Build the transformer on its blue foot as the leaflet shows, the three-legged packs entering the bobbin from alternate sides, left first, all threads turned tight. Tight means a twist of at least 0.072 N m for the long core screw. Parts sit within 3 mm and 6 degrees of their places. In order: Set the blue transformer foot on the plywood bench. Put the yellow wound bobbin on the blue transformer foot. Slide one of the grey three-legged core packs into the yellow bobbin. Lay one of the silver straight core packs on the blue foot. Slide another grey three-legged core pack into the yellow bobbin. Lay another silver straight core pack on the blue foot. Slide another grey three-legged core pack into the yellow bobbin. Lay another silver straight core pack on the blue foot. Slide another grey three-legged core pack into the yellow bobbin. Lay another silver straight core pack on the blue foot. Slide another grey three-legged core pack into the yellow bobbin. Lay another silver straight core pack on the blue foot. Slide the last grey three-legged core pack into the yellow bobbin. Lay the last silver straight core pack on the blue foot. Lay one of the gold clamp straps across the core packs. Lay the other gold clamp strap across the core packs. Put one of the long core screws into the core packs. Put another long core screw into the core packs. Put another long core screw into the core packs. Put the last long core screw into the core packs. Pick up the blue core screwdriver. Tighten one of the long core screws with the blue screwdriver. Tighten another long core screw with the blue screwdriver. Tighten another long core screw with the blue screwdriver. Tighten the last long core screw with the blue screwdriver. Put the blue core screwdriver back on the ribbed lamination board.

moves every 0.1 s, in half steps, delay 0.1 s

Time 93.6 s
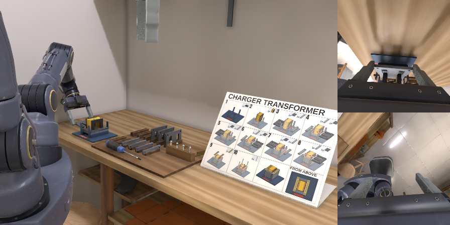C514 R490510404500600500521500402110e417479399 L401618631542582461568500574096e392534586

L499506497
L504504493
L509500487
L517500482
L524498476500500500500
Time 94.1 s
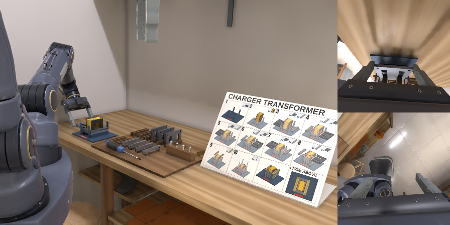C514 R490510404500600500521500402110e417479399 L403619629542582461567500574096e393532585

L528498474
L528498474
L520498479
L513500484
hold
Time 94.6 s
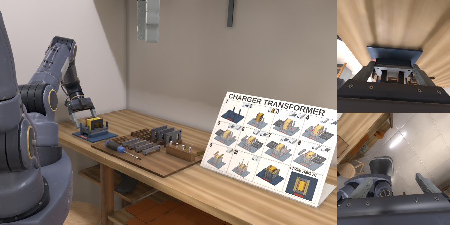C514 R490510404500600500521500402110e417479399 L409618624542582461567500574096e396527583

L503500495
hold
hold
L501500498500500500510
hold
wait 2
